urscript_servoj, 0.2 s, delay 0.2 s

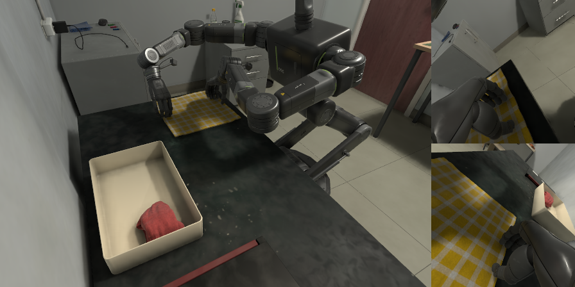R joints 104 41 -96 72 125 -67 -70, 601 -179 31, 0 0 -100, -4 100 0, 40, tips 15 20 124, 21 74 125, 4 74 125, -12 75 122, -28 77 109. L joints 92 3 -86 109 66 -61 18, 344 -181 31, 0 0 -100, -4 100 0, 40, tips 15 -20 125, 21 -74 125, 4 -74 125, -13 -75 122, -27 -77 109. Torso joints 116. Base. Camera 835 735 592, -36 -69 -62, -89 45 1
servoj([1.8174, 0.7091, -1.6693, 1.2566, 2.1895, -1.1692, -1.2241]) # right
rq_move(149) # right
set_thumb([0.015, 0.020, 0.124]) # right
set_index([0.021, 0.074, 0.125]) # right
set_middle([0.004, 0.074, 0.125]) # right
set_ring([-0.012, 0.075, 0.122]) # right
set_little([-0.028, 0.077, 0.109]) # right
servoj([1.5990, 0.0584, -1.5094, 1.8958, 1.1547, -1.0728, 0.3182]) # left
rq_move(150) # left
set_thumb([0.015, -0.020, 0.125]) # left
set_index([0.021, -0.074, 0.125]) # left
set_middle([0.004, -0.074, 0.125]) # left
set_ring([-0.013, -0.075, 0.122]) # left
set_little([-0.027, -0.077, 0.109]) # left
set_torso([0.116])
set_base([0.000, 0.000, 0.0000])

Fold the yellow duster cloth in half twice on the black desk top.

servoj([1.7873, 0.7034, -1.6725, 1.2425, 2.1846, -1.1481, -1.2489]) # right
set_thumb([0.015, 0.019, 0.125]) # right
set_index([0.021, 0.075, 0.125]) # right
set_little([-0.027, 0.077, 0.109]) # right
servoj([1.5701, 0.0596, -1.5356, 1.8845, 1.1201, -1.0503, 0.3120]) # left
set_thumb([0.015, -0.019, 0.125]) # left
set_middle([0.004, -0.075, 0.125]) # left
set_base([0.000, 0.000, -0.0004])
